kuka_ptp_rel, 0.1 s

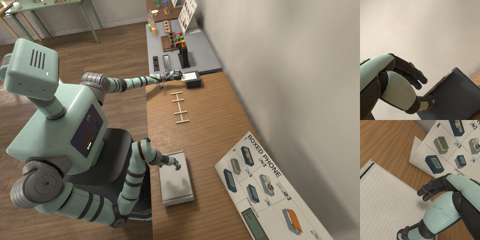R joints 35 12 -37 123 73 -154 114, 398 -42 933, -11 -1 -99, 99 4 -11, 64, tips 13 1 104, 18 77 105, 3 78 105. L joints -8 45 23 54 -17 48 38, 375 699 861, 83 19 -53, -51 -11 -85, 22, tips 13 -22 104, 18 -57 105, 4 -57 105. Torso joints 274. Base. Camera 550 -334 1692, -13 59 -79, 99 10 -9

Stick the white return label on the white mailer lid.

R: GRIP(63.7)
L: PTP_REL {A1 0.83, A2 0.21, A3 -0.34, A4 -0.98, A5 -0.15, A6 0.26, A7 -0.11}
L: GRIP(22.1)
